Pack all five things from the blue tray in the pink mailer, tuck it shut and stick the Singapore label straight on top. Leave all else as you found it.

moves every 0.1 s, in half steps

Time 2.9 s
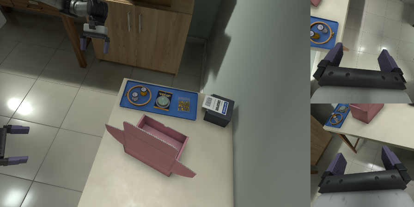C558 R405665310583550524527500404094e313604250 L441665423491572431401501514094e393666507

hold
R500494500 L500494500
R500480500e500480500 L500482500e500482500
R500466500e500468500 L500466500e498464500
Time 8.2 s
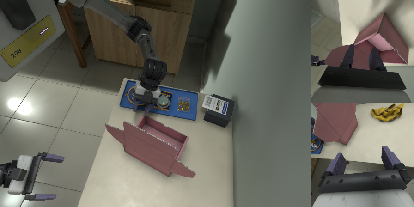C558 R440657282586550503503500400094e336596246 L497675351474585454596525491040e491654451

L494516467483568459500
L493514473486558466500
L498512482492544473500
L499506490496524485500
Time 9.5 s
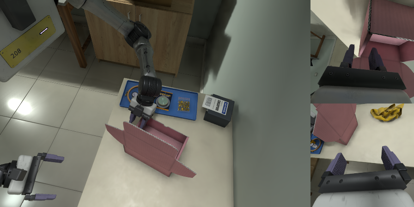C558 R440657282586550503503500400094e336596246 L494689343476587456588500452040e490656443

L500540498
L500522500
hold
L500500500
hold
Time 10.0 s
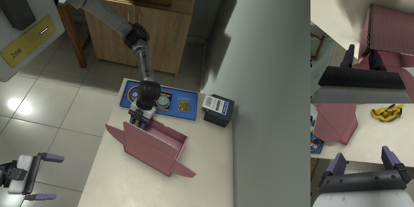C558 R440657282586550503503500400094e336596246 L494694343476587456588500452040e488658443

L500500500500500500468
hold
hold
hold
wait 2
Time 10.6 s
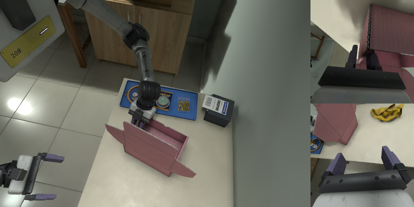C558 R440657282586550503503500400094e336596246 L494694343476587456588500452021e488658443

hold
hold
L500500500500500500497
hold
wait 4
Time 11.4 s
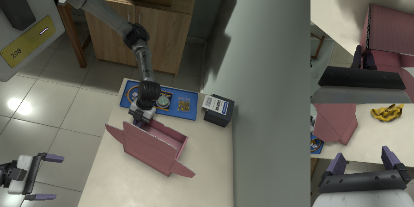C558 R440657282586550503503500400094e336596246 L494694343476587456588500452009e488658443

L491500489500486500500
L481500475500470500500
L472500464500460500500
L473500460500454500500
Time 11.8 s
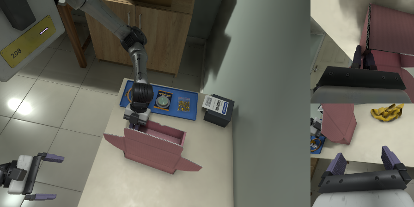C558 R440657282586550503503500400094e336596246 L491694338485587453595500469009e485661441

L477500459500452500500
L479500457498450500500
L484500453498450500500
L486500454500452500500
